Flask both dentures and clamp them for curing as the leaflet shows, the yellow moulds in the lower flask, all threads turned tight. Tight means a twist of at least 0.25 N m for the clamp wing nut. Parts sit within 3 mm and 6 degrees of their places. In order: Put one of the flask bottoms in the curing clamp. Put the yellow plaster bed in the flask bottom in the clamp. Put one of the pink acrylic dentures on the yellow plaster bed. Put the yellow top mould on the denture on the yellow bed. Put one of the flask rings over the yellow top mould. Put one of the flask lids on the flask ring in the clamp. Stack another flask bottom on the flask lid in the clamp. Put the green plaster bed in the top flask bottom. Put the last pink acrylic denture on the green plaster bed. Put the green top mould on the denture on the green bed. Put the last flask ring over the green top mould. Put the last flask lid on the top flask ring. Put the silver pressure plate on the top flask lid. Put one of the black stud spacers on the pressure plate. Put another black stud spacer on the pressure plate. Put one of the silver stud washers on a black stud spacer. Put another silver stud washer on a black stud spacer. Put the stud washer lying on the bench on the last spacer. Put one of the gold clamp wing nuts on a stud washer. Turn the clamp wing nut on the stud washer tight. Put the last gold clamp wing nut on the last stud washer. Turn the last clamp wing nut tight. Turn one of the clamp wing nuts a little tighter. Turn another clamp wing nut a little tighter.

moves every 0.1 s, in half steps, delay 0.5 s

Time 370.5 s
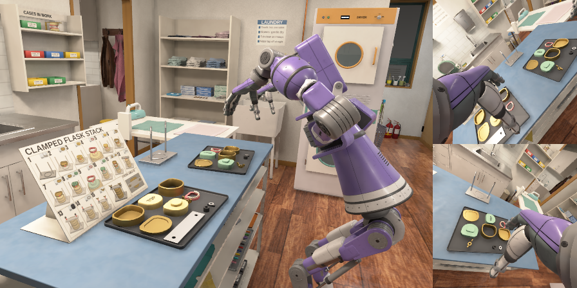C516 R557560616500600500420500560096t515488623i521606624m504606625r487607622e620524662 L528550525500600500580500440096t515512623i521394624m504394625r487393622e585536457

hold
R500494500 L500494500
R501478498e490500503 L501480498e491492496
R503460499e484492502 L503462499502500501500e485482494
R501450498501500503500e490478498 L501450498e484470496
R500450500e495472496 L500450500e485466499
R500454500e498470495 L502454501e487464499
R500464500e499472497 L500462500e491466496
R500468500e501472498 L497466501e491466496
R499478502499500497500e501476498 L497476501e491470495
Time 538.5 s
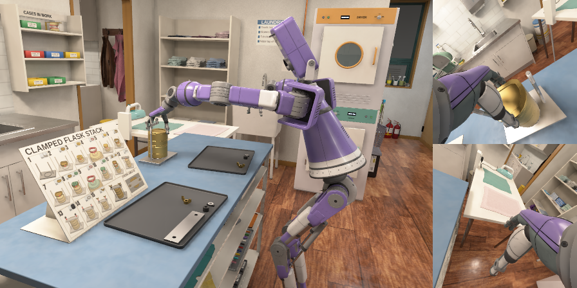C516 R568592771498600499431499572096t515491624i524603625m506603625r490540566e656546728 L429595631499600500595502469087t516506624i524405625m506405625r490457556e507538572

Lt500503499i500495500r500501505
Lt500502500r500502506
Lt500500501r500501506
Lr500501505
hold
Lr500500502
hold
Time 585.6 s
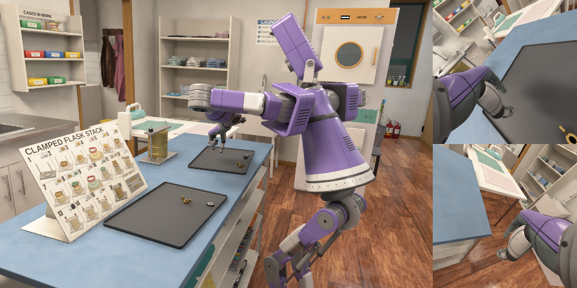C516 R609607716500600500451500587018t514523624i515570625m507543574r490540566e689547665 L510612620499600500566500425023t515479624i515427625m506456574r490460566e488538544

L577516556500510500500i499496501e538516590
L563530543500508500500
L539540528500506500500t500501500
L518528514
hold
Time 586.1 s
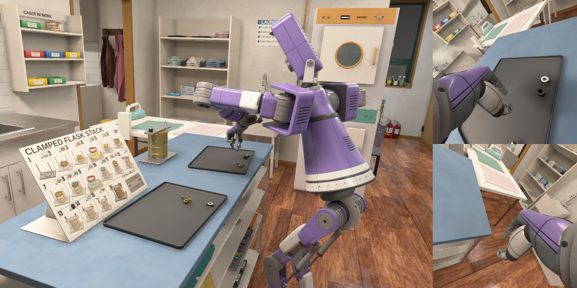C516 R609607716500600500451500587018t514523624i515570625m507543574r490540566e689547665 L533614636500600500558500419013t516473623i516434624m506456574r490460565e494541572

hold
hold
L498518499
R500500500 L496534500502502501500
L496534500
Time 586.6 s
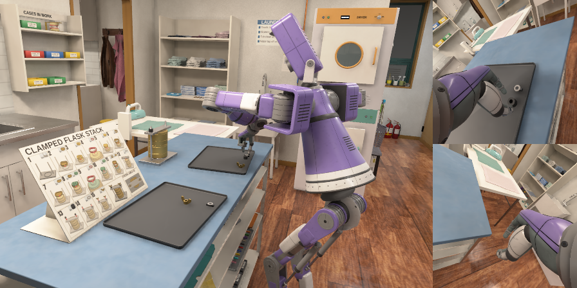C516 R609607716500600500451500587018t514523624i515570625m507543574r490540566e689547665 L545621645500600499554500416019t515476624i515430626m506456574r490459566e500546584

L498526499e502512501
L500514500e503504503
hold
hold
L500500500
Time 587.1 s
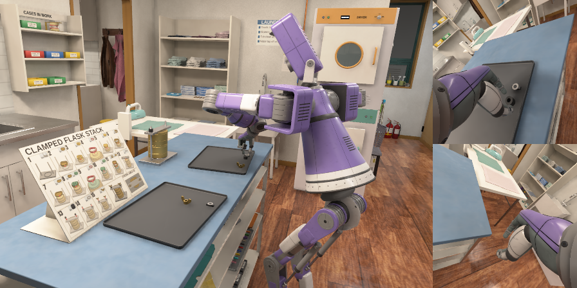C516 R609607716500600500451500587018t514523624i515570625m507543574r490540566e689547665 L544626645500600500553500415019t515476624i515430626m506456574r490459566e500550584

Lt500497500i500503500
Lt500495500i500506500
Lt500495500
Lt500495500i500506500
Lt500496500i500506500
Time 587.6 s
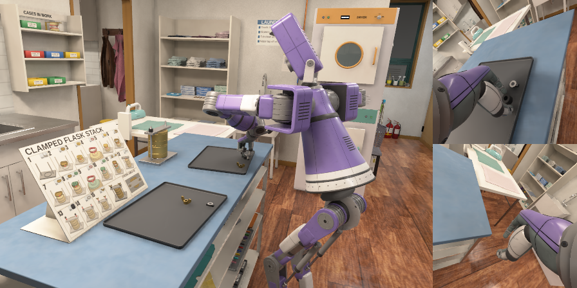C516 R609607716500600500451500587018t514523624i515570625m507543574r490540566e689547665 L544629645500600500553501415019t515476624i515430626m506456574r490459566e500550584

Lt500496500i500506500
Lt500498499i500504499
Lt500493498i501508497m500500498r500500498
Lt501488496i502511495m500500497r500500497
Li502511496
L500494500t501492498i501506498m500500497r500500497
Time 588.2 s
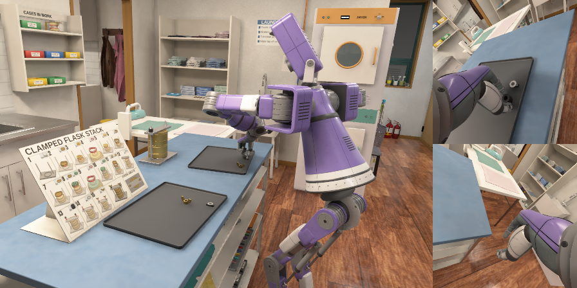C516 R609607716500600500451500587018t514523624i515570625m507543574r490540566e689547665 L544629645500600500553501415010t515471625i515437626m506456574r490459566e500550584

L497468501t500495499i500503499m500500497r500500497
L489442502501498498500m500500497
L461436502501492498500m500500497r500499498e480450469
L433442502498488499500i501505499r500499498
L418446503500486500500
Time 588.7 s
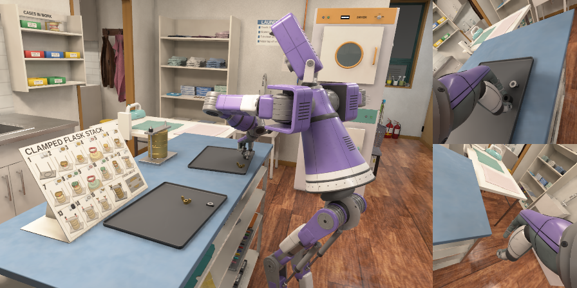C516 R609607716500600500451500587018t514523624i515570625m507543574r490540566e689547665 L544629645500600500553500415008t515470624i516439625m506456571r490459563e500550584

L412452505500484500500
L411452504499482502500e485468456
L409452503499482502500e487468456
L408452505500484500500e490474460
L406454505500484500500e491480462
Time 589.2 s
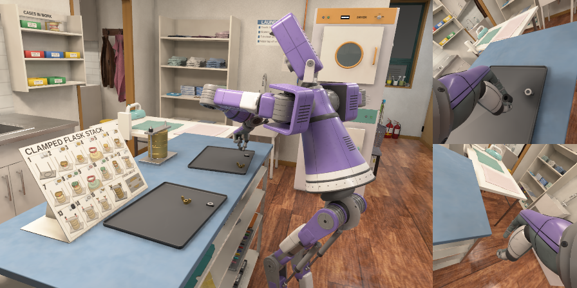C516 R609607716500600500451500587018t514523624i515570625m507543574r490540566e689547665 L534614645500600500559500419009t515470624i515437625m506456567r490458559e495539574

L407452503500484500500e495478468
L411454502499484502500
L408450505499482502500t501495499
L411454504500482500500
L409452503500484500500
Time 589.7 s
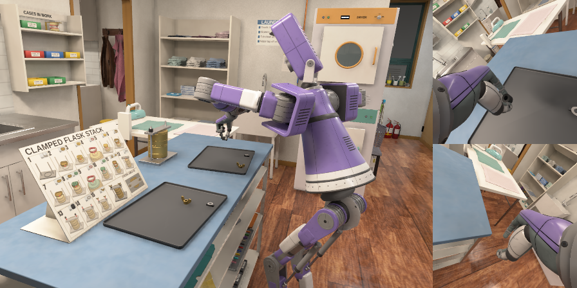C516 R609607716500600500451500587018t514523624i515570625m507543574r490540566e689547665 L508601646500600500571500430009t515470624i516437625m506456567r490458559e492532562

L407454503499484502500
L406454505501484503500e503486508
L406458505502484501500t501495499e506488513
L404468506500484500500e506496524
L402478505499482502500e510504534
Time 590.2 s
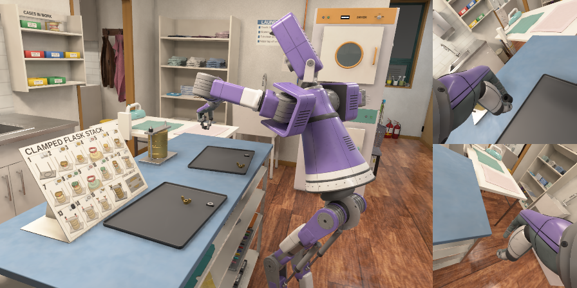C516 R609607716500600500451500587018t514523624i515570625m507543574r490540566e689546665 L483588647500600500581500442009t515470624i516437625m506456567r490458559e491528558

L398492503499482502500e510514540
L402504505501482503500t501493498i500506498m500500499e513520550
L419520505501486503500t502492498i501507498m500500498r500499499e513526550
L441526503501490503500t502491498i501509498r500499498e511524543
L470522501t501490497i501510497m500499498
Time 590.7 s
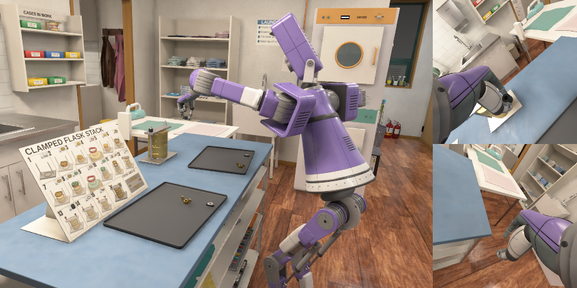C516 R609607716500600500451500587018t514523624i515570625m507543574r490540566e689547665 L457577648501600500589499455009t515470624i516438625m506456567r490458559e493527563

Lt500492498i501508498m500499498r500499498
Lt500495499i501505499r500500499
Lt500496499i501504499m500500501r500500501
Lm500501502r500501502
L496504499r500501502
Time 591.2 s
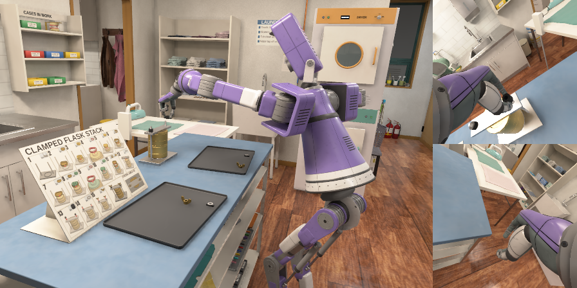C516 R609607716500600500451500587018t514523624i515570625m507543574r490540566e689546665 L435580649500600500594500467008t516470624i515438625m506456565r490457558e496532574

L495508496m500500502
L497512497
L500512500
hold
hold
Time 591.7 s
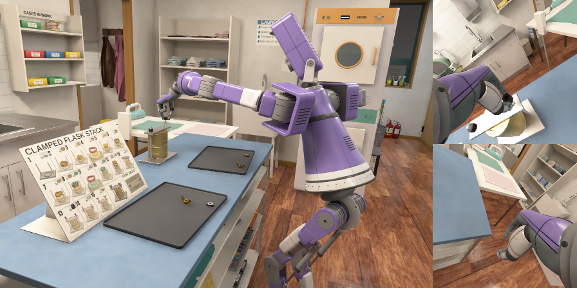C516 R609607716500600500451500587018t514523624i515570625m507543574r490540566e689546665 L435581649499600500594501467009t516470624i516437626m506456565r490458558e496532574

L500502500
hold
hold
hold
L500510500
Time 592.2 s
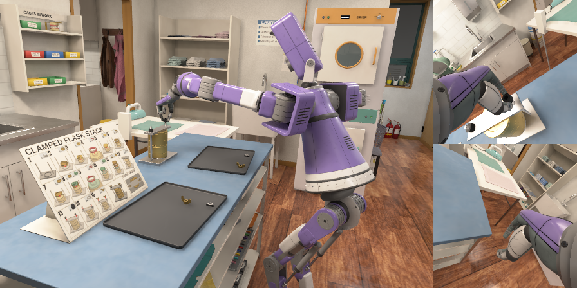C516 R609607716500600500451500587018t514523624i515570625m507543574r490540566e689546665 L435583648499600500594501467009t516470624i516437626m506456566r490458559e496533574

L500522500
L500528500
L500526500
L500516500
hold
Lt499496499r500500501
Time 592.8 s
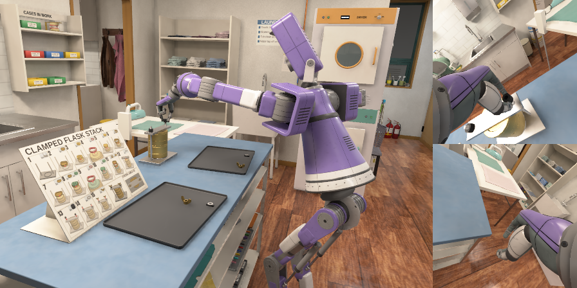C516 R609607716500600500451500587018t514523624i515570625m507543574r490540566e689546665 L435585648499600500594501467009t516470624i516437626m506456566r490458559e495535574

hold
L500502500t500497499i500504499
Lt500499500i500501500r500500499
Lt501500500i500499500r500500499
Lt501501500i500498500
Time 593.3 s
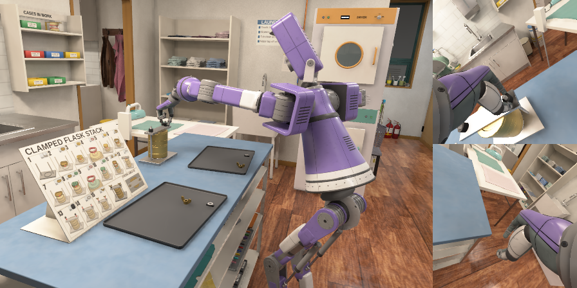C516 R609607716500600500451500587018t514523624i515570625m507543574r490540566e689546665 L435589648499600500594501467009t516470624i516438625m506456566r490458559e495536574

Lt501502500i500498500
Lt500503500i500497500
Lt500506500i500493500m500500501r500500501
Lt499507500i499492500m500501503r500501504
Lt499507500i499493500m500501505r500501505
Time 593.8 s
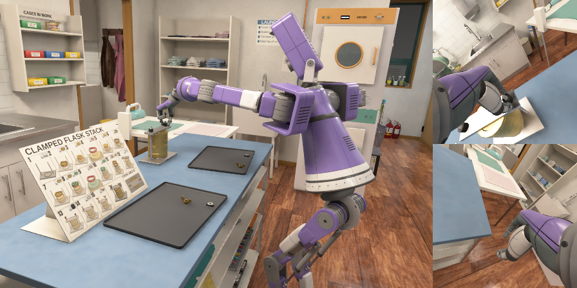C516 R609607716500600500451500587018t514523624i515570625m507543574r490540566e689546665 L435589648499600500594501467010t515471624i516437625m506455566r490458559e495536574

Lt499501500i499495500m500501505r500501505
Lt500499500r500501504
Li500501500m500500502
Li500503500m500500502
L500498500t500499500
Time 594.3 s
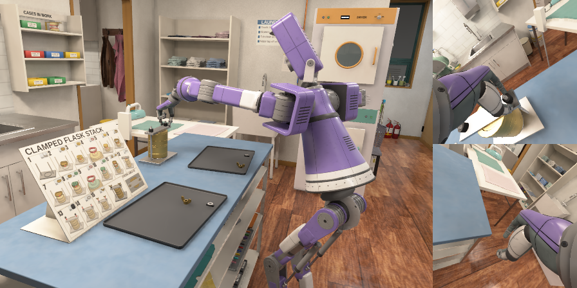C516 R609607716500600500451500587018t514523624i515570625m507543574r490540566e689546665 L435589648499600500594501467019t515477624i515431625m506456569r490459561e495536574

L500494500
L500478500
L500458500
L500450500
L500454500
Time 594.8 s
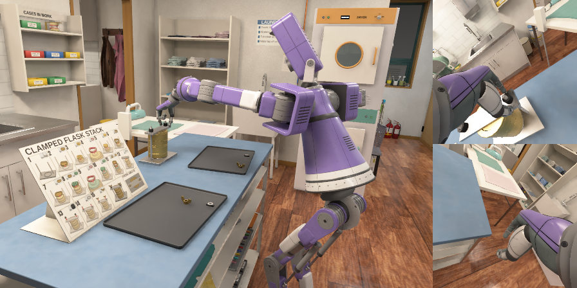C516 R609607716500600500451500587018t514523624i515570625m507543574r490540566e689546665 L435589648499600500594501467020t515477624i515429625m506457574r490460566e495536574

L500474500
hold
hold
hold
Lt500501501i500498501
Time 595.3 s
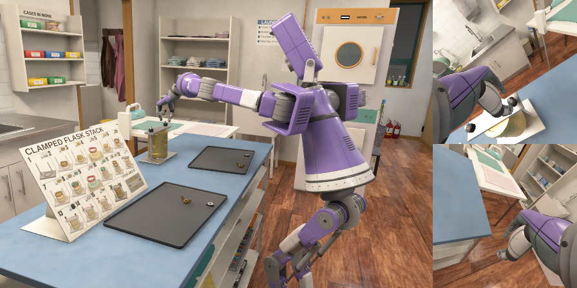C516 R609607716500600500451500587018t514523624i515570625m507543574r490540566e689546665 L434580648499600500594501467019t515477624i515429625m506457574r490460566e496532574

Lt499508502i499490502
Lt500521502i500479502
Lt500527499i500471498
Lt501527497i501477497
Li500486497
Lt500509498
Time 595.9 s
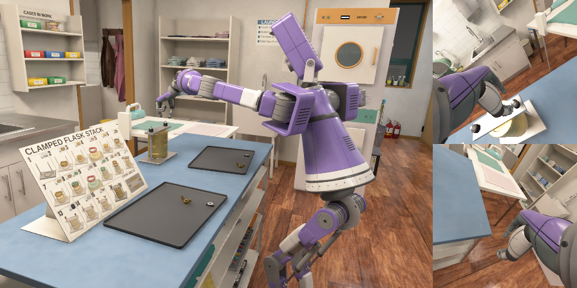C516 R609607716500600500451500587018t514523624i515570625m507543574r490540566e689546665 L434578648499600500594501467023t515479625i515426626m506457574r490460566e496532574

hold
Li500499500
hold
hold
hold
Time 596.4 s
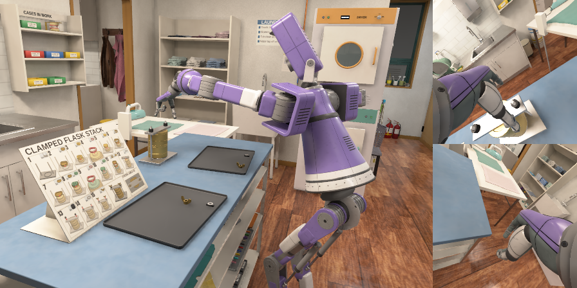C516 R609607716500600500451500587018t514523624i515570625m507543574r490540566e689546665 L434578648499600500594501467071t515511623i515395624m506457574r490460566e496532574

L535500503500506500500t500495502i500505502
L573500505500512500500t500489502i500511502e484476457
L593504504500514500500t500488501i500511501
L604510504499516497500t500488500i500512497
L606520504499518497500i500510492
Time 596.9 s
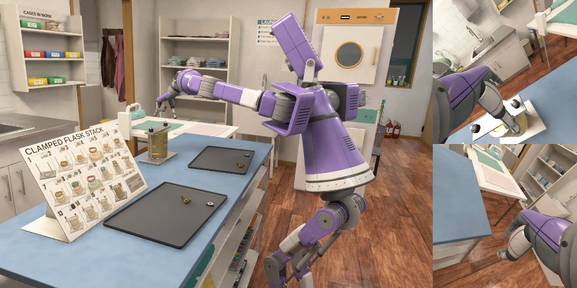C516 R609607716500600500451500587018t514523624i515570625m507543574r490540566e689546665 L434578648499600500594501467072t515512623i515394624m506457574r490460566e496532574

L603524505501518498500i501512485e494494476
L603532505501518498500t500500497i501511485e497496490
L601538505498518499500t500496493i501510490
L598540506498516499500t501490485i501510496
L598546506499516497500t500489484i500503499
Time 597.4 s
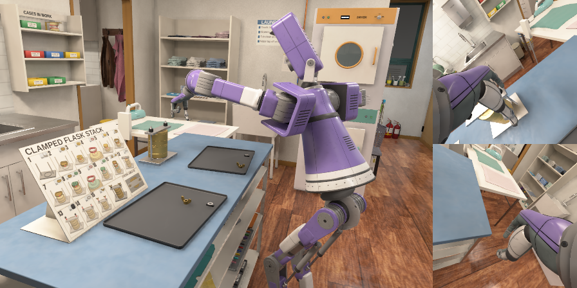C516 R609607716500600500451500587018t514523624i515570625m507543574r490540566e689546665 L459580650499600500589501454046t515496626i515413622m506457574r490460566e493528563

L597546505501518498500t500490488i500504500e504510519
L597546505500518500500t500490495i500502500e506508524
L598546506500518500500t499500501i500503500e507514531
L598546506499518497500t500495499i501508498m500500498r500499498e510518536
L594544506499518497500t501498499i500500501m500499500r500499500e513518539
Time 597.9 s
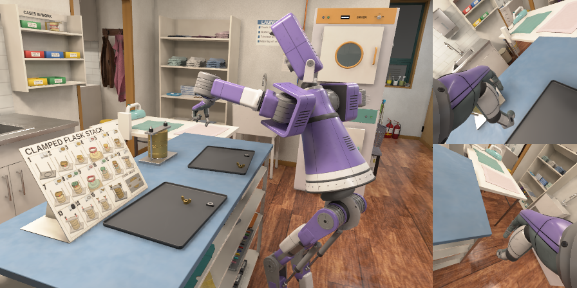C516 R609607716500600500451500587018t514523624i515570625m507543574r490540566e689547665 L487591651500600500580500440028t516486611i517429607m506457574r490460566e492529563

L597544505500518500500i500498501r500500501e517520545
L597548503500516500500t501498500m500500501e521524551
L598546506500516500500
L594546506500516500500
L590550505501516498500
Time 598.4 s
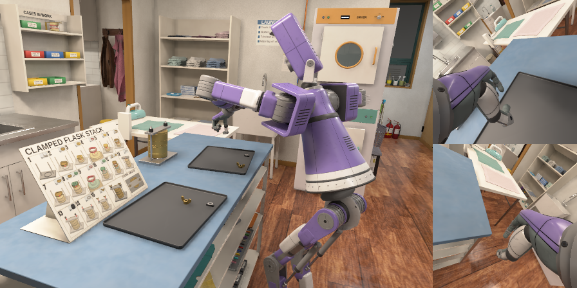C516 R609607716500600500451500587018t514523624i515570625m507543574r490540566e689546665 L514603653500600500569500427017t516477607i518434607m506457573r490459565e495533572

L565556504501512498500e527536541
L542558503500508500500
L521538502
L506512500500502500500
hold
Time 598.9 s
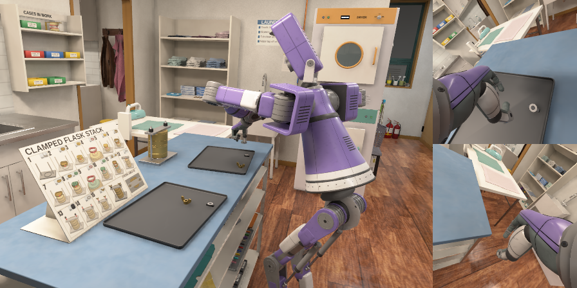C516 R609607716500600500451500587018t514523624i515570625m507543574r490540566e689547665 L540616655500600500557500418017t517475607i517430608m506457574r490460566e502541586

hold
hold
hold
L501518498
L501534498501500498500
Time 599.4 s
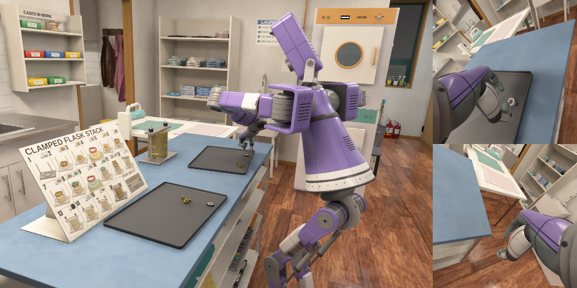C516 R609607716500600500451500587018t514523624i515570625m507543574r490540566e689546665 L546624655500600500553500415017t517475607i517430608m506457574r490460566e505547590

L501536498
L499528497
hold
L500502500
hold
hold
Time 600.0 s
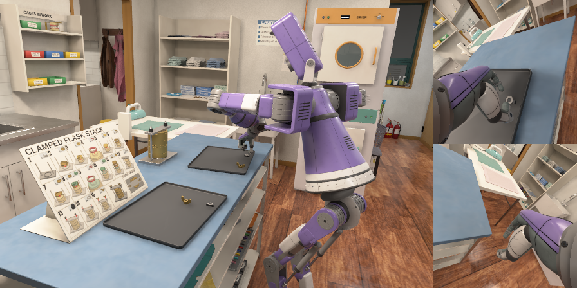C516 R609607716500600500451500587018t514523624i515570625m507543574r490540566e689546665 L546629655500600500553500415017t517475607i517430608m506457574r490460566e505551590

Lt501495500i501505500
hold
Li500505500
Li500505500
Lt500499500i500505500
Lt500498500i501505500
Lt500497500i500500499
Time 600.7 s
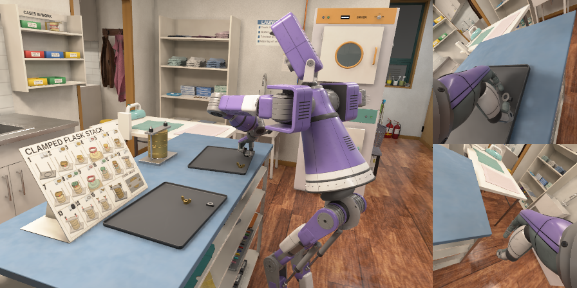C516 R609607716500600500451500587018t514523624i515570625m507543574r490540566e689546665 L546632655500600500553500415014t517473607i518433608m506457574r490460566e505552590

Lt500496499
L500502500t500499499i500503499r500500499
Lt500498498i501506498m500500497r500500497
hold
Lm500500497r500500497
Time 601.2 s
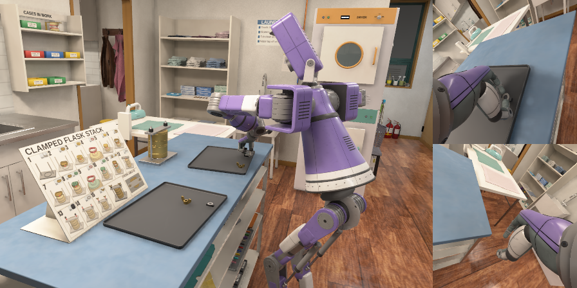C516 R609607716500600500451500587018t514523624i515570625m507543574r490540566e689546665 L546632655500600500553500415007t518470607i518439609m506457574r490460566e505552590

L500500500m500500497r500500497
Lm500500497r500500497
Lm500500497r500500497
hold
Lm500500497r500499498
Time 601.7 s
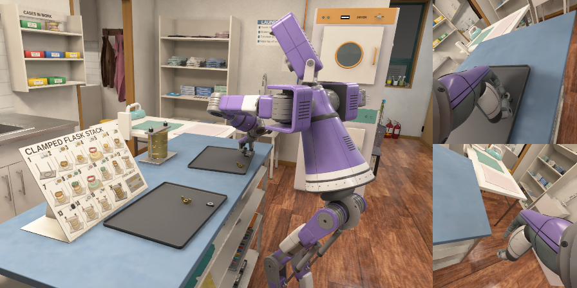C516 R609607716500600500451500587018t514523624i515570625m507543574r490540566e689546665 L546632655500600500553500415006t518468606i518440608m506457571r490460564e505552590

hold
hold
L500492500m500499499r500499499e499488502
L500482500
L497466501
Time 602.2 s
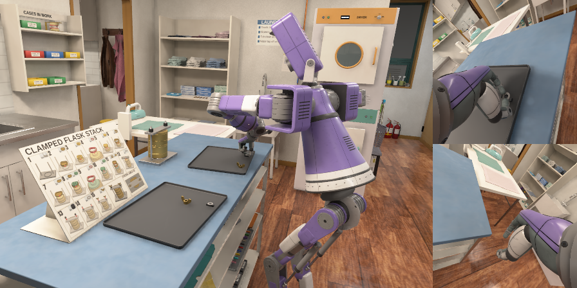C516 R609607716500600500451500587018t514523624i515570625m507543574r490540566e689546665 L546632655501600500553500415005t518468606i518440608m506457567r490460559e505552590

L492454499
L468450499500496500500
L443450497500490500500e478458468
L422448496500484500500
L408452494498482499500
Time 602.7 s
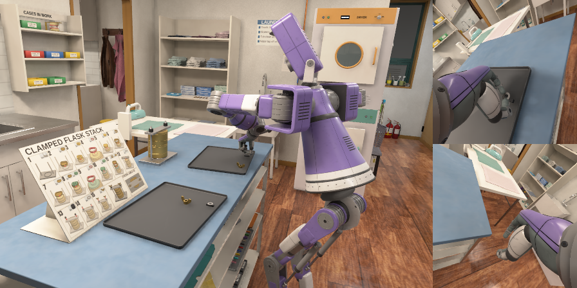C516 R609607716500600500451500587018t514523624i515570625m507543574r490540566e689547665 L546628655501600500553500415006t518468607i518440608m506456565r490458558e504549590

L406454494498484499500
L403450495499484502500e478466451
L403450495499482502500e484468457
L406452494500482500500e486476458
L405452496500482500500e487482461
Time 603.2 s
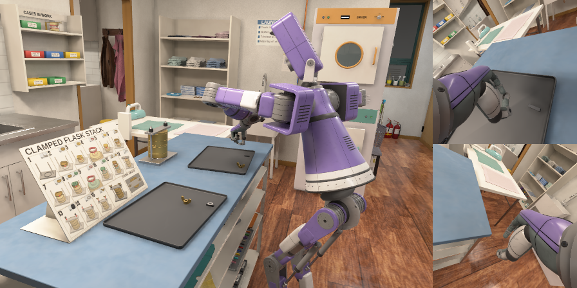C516 R609607716500600500451500587018t514523624i515570625m507543574r490540566e689546665 L529614654501600500562500421006t518468607i518440608m506456565r490458558e498539580

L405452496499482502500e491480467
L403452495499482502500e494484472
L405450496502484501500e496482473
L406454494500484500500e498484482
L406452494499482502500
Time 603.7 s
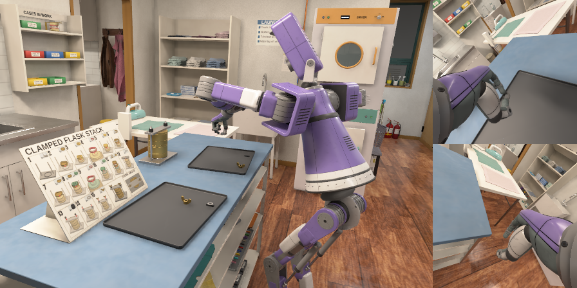C516 R609607716500600500451500587018t514523624i515570625m507543574r490540566e689547665 L503600652501600500574500433006t518468607i518440608m506456565r490458558e493532567

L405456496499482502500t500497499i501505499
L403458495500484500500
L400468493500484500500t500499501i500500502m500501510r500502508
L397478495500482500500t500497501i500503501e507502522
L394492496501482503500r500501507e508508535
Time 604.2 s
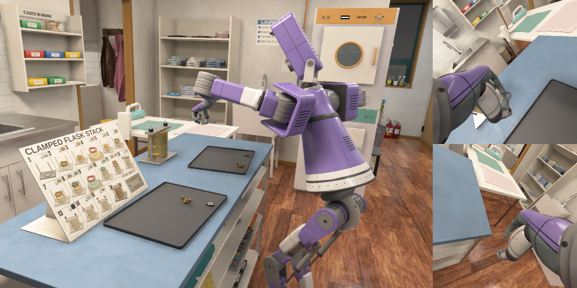C516 R609607716500600500451500587018t514523624i515570625m507543574r490540566e689547665 L476587650500600500584500446002t518467605i519443606m506456565r490458558e492528562

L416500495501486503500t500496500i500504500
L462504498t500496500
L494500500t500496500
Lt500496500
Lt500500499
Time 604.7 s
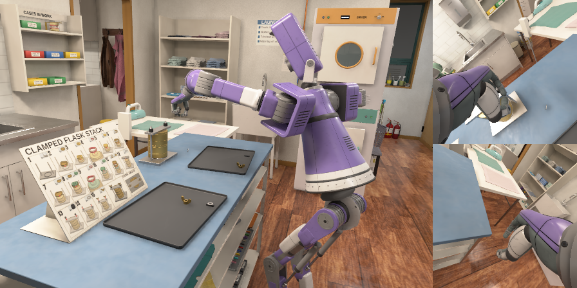C516 R609607716500600500451500587018t514523624i515570625m507543574r490540566e689547665 L448579649501600500592499460000t518463606i519447608m507457574r490460565e493528566

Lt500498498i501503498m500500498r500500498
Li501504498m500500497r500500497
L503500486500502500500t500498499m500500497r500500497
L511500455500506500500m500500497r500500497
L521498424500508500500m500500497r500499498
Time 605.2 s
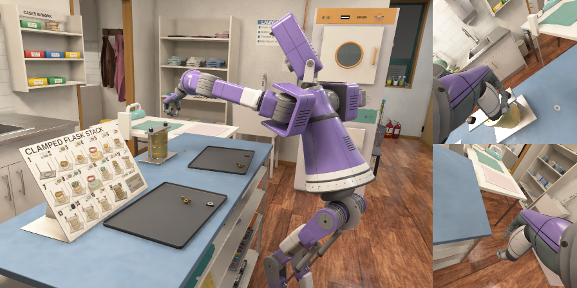C516 R609607716500600500451500587018t514523624i515570625m507543574r490540566e689547665 L444580648500600500593500463000t518460607i519448608m507457574r490460566e494529568

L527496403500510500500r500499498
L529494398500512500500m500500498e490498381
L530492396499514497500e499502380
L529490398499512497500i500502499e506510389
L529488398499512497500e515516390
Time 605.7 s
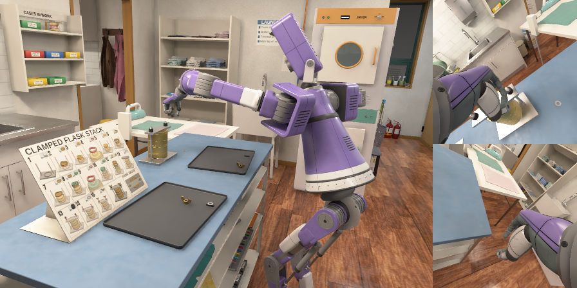C516 R609607716500600500451500587018t514523624i515570625m507543574r490540566e689547665 L446580639500600500591500459000t518460606i520449608m507457570r490459562e491529556

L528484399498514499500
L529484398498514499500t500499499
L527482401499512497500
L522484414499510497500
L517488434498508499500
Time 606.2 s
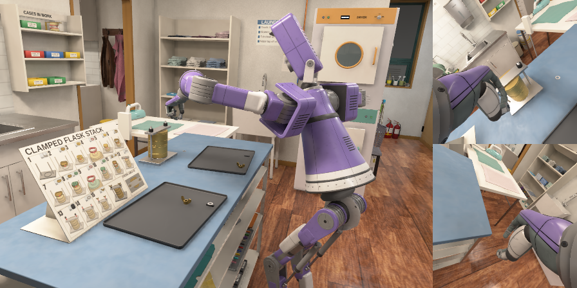C516 R609607716500600500451500587018t514523624i515570625m507543574r490540566e689547665 L454577611500600501586501449000t518460606i519449608m507457568r490459561e491530524

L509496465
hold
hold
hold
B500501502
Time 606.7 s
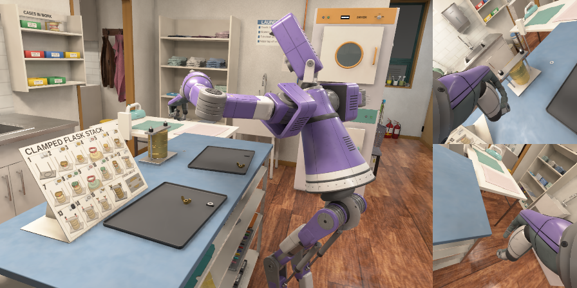C516 R609607716500600500451500587018t514523624i515570625m507543574r490540566e689547665 L461573587500600500580501440000t517461606i519449608m507457568r490459561e500540500

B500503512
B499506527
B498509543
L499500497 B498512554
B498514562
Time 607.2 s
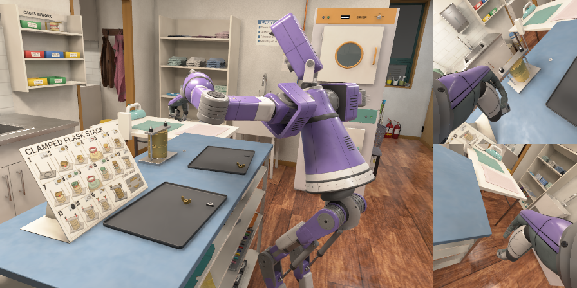C516 R609607716500600500451500587018t514523624i515570625m507543574r490540566e689547665 L461573585500600500580500440000t517461606i519449608m507457568r490459561e500540499

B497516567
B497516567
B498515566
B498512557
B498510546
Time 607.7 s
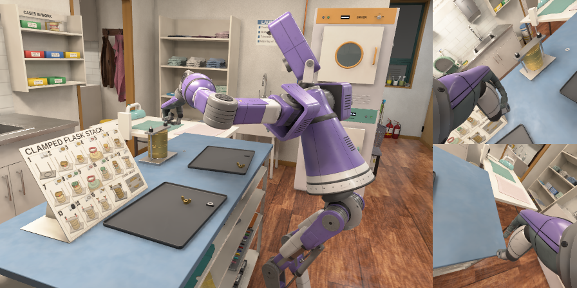C516 R579607709500600500437500578018t514523624i515570625m507543574r490540566e667547672 L456572555500600500589500455000t517461606i519449608m507457568r490459561e509540477

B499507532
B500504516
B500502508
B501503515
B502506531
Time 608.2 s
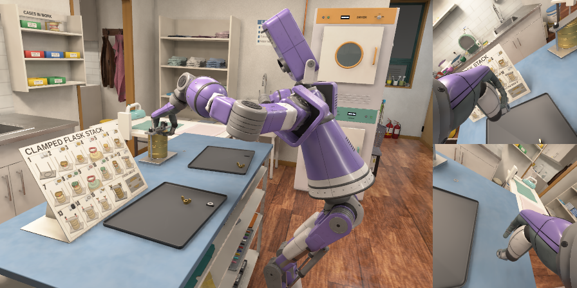C516 R542607691500600500421500561018t514523624i515570625m507543574r490540566e636547676 L457573514500600500597500476000t517461606i519449608m507457568r490459561e527540450

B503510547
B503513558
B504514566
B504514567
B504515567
